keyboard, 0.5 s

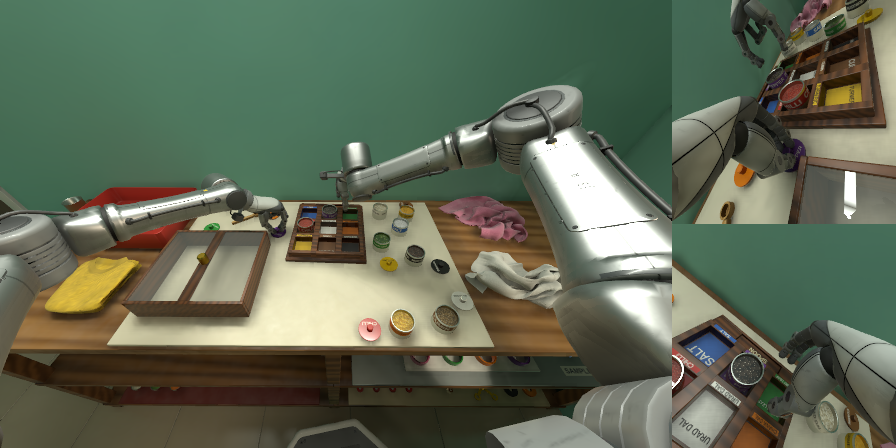R 24 466 644, -1 100 0, -10 0 100, 65, tips 12 10 134, 26 91 136, 6 91 136, -12 46 64. L -203 530 565, 5 100 3, -81 6 -58, 7, tips 17 -39 134, 26 -62 135, 7 -63 135, -11 -44 70. Base. Camera 565, 0 67 74, 100 0 0

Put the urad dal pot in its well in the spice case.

R> d109 f6 w15 z7 index 0 1 0 middle 0 1 0 ring 0 -2 6 L> d12 r48 w4 x7 thumb 0 -4 -1 index 0 2 -1 middle 0 3 -1 ring 0 -1 -4
